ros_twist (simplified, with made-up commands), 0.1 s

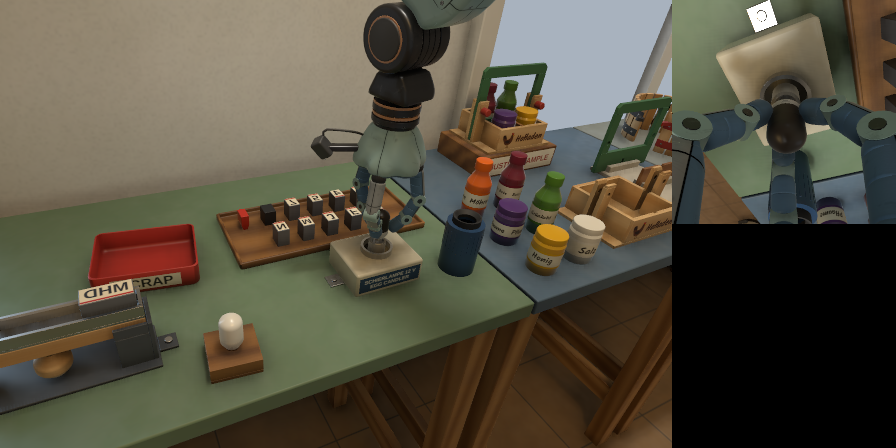R 438 294 90, 0 0 -100, 87 -49 0, 22, tips 0 -18 146, 18 11 146, -16 9 146. Base. Camera -115 437 453, 83 -12 -55, -10 -99 6

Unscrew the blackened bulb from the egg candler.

twist: {linear: {x: 0.004, y: -0.001, z: 0.001}, angular: {x: -0.01, y: -0.06, z: 1.99}}
gripper: {position: 0.006}
thumb: {thumb_x: 0.000, thumb_y: 0.015, thumb_z: -0.003}
index: {index_x: -0.015, index_y: -0.007, index_z: -0.007}
middle: {middle_x: 0.015, middle_y: -0.008, middle_z: -0.010}
cmd_vel: {linear: {x: 0.000, y: 0.000}, angular: {z: 0.00}}
